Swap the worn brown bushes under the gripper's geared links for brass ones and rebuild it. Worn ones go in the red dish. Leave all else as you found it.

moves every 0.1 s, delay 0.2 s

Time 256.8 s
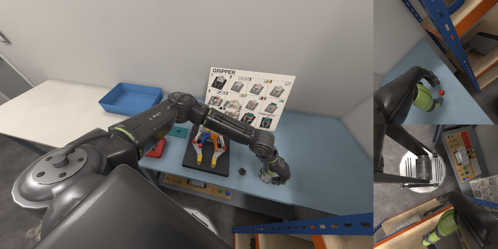C549 R554667195517576437478565573096t515488623i521606624m504606625r487607622l472604602e523592144 L587635296500600500405500532033t515477625i524430626m507429625r490459566l479461560e497572335 E533549

L500506501
L499504500t500493500i500506500m500505500
L499502500
Lt500493500i499507500m500505500
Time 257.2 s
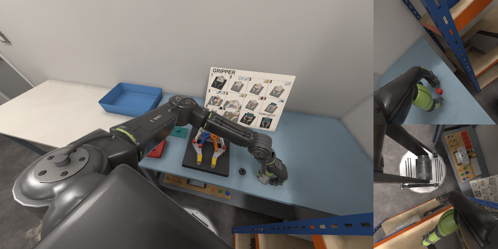C549 R554667195517576437478565573096t515488623i521606624m504606625r487607622l472604602e523592144 L587640296500600500405500532030t515476625i524431626m507430625r490459566l479461560e497575333 E533549

Lt500494500i499507500m500505500
Lt500495500i500507500m500505500
Lt500494500i500507500m500505500
Lt500494500m500505500
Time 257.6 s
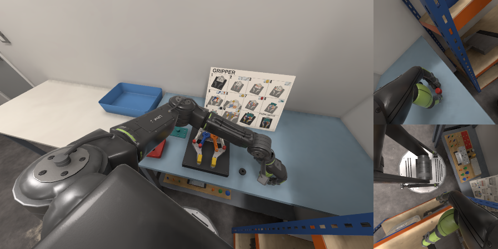C549 R554667195517576437478565573096t515488623i521606624m504606625r487607622l472604602e523592144 L587640296500600500405500532014t515468625i524440626m506437625r490459566l479461560e497575333 E533549

Lt501499499i500501499m500505500
Lt501500499m500503500
Lt501490497i499507498m500502498r500501499l500500499
Lt501484496i498509498m499503498r500500497l500500497
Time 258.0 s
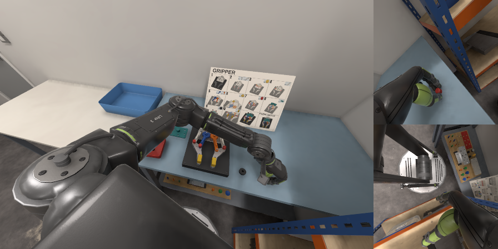C549 R554667195517576437478565573096t515488623i521606624m504606625r487607622l472604602e523592144 L587640296500600500405500532010t514467625i524442626m507442626r490459566l479461560e497575333 E533549

Ll501500497
Li498509497m500505498r500500497
L499497500t503488496r500500497l501499498e501495501
L499494500l501500498
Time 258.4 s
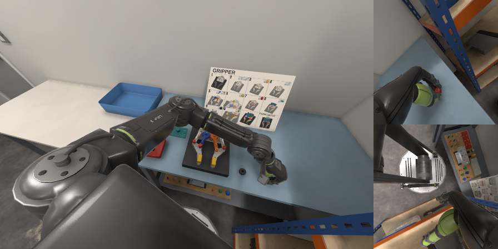C549 R554667195517576437478565573096t515488623i521606624m504606625r487607622l472604602e523592144 L587640296500600500405500532007t513464625i524443626m506441626r490459563l479461557e497575333 E533549

L500491500r500500497l500500498
L499490500l500500498
L499493500r500500497l500500498
hold
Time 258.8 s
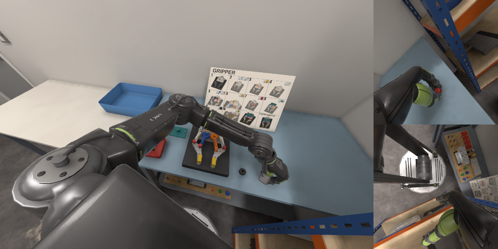C549 R554667195517576437478565573096t515488623i521606624m504606625r487607622l472604602e523592144 L587637296500600500405500532007t514465625i524443626m507441625r490460560l479460554e498574334 E533549

Lr499499498l500499498
L500499501
L500498501
L499492501t503488497m499506497r500499499l500499499
L498484501
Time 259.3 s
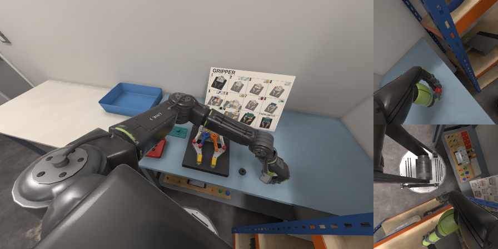C549 R554667195517576437478565573096t515488623i521606624m504606625r487607622l472604602e523592144 L587636296500600500405500532007t514465625i524443626m507441625r490459557l479459552e498573334 E533549

L495475502500501500500
L490469505500502500500m500505498r500498499
L478470514500505500500
L466477522500509500500t503487496i498509497
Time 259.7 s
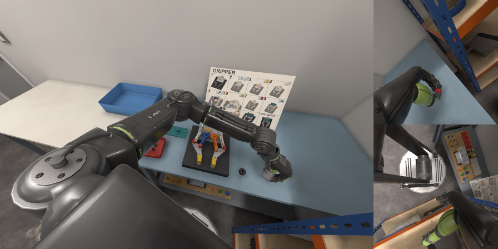C549 R554667195517576437478565573096t515488623i521606624m504606625r487607622l472604602e523592144 L587630296500600500406500533007t514465625i524443626m506442625r490458556l478458551e497569335 E533549

L457487527500511500500t503486496e457491517
L453496529499512501500t503484495i498510497m500506498e454496514
L452500530499512501500t503483494i497511496m500507497e453502510
L453501529500512501500e453502507
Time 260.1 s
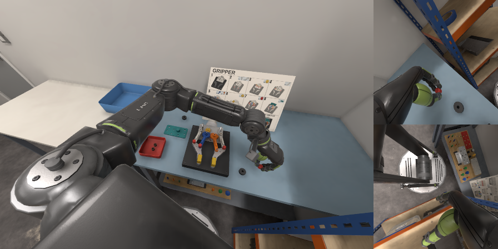C549 R554668195517576437478565573096t515488623i521606624m504606625r487607622l472604602e523592144 L571620306501600500411500545007t514465625i525444626m506442625r490457556l478458551e478564344 E533549

L455500528500512501500
L458500526500511501500
L464501522500510500500
L470503518500508501500
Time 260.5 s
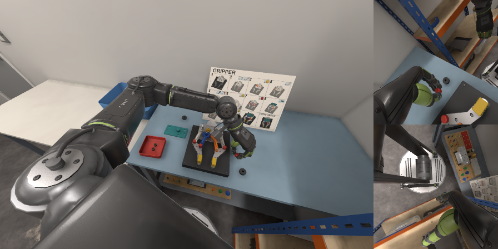C549 R554667195517576437478565573096t515488623i521606624m504606625r487607622l472604602e524592144 L554620317500600500419500559007t514464625i525444626m506442625r490457556l478458551e463564345 E533549

L478504514500506501500
L485505510499504501500t504486495i497509496m500506497
L492504505t504488497i498508497m500505498
L497503502500501501500
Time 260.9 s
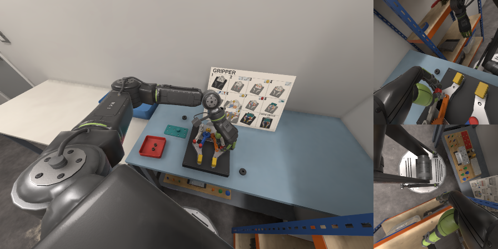C549 R554667195517576437478565573096t515488623i521606624m504606625r487607622l472604602e524592144 L540621325501600500427500568007t514464625i525444626m506442625r490457556l478458551e452566345 E533549

Lt503487496m499504498
hold
hold
hold
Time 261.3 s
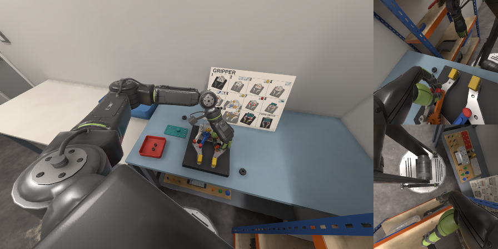C549 R554667195517576437478565573096t515488623i521606624m504606625r487607622l472604602e524592144 L538622326500600500428500570007t515465625i525443626m506442625r490457556l478458551e450566344 E533549

hold
L502500499t502487496i497510496
Lm500505498
hold
Lt503486496
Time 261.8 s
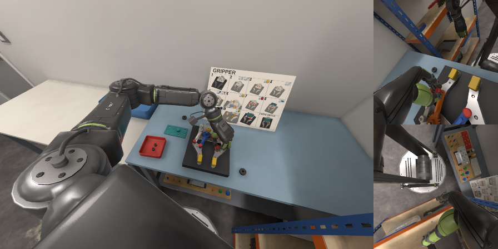C549 R554667195517576437478565573096t515488623i521606624m504606625r487607622l472604602e524592144 L538622326500600500428500570007t514464625i525443626m506442625r490457556l478458551e450566344 E533549

hold
Lt503485495
L500500499
L499501499
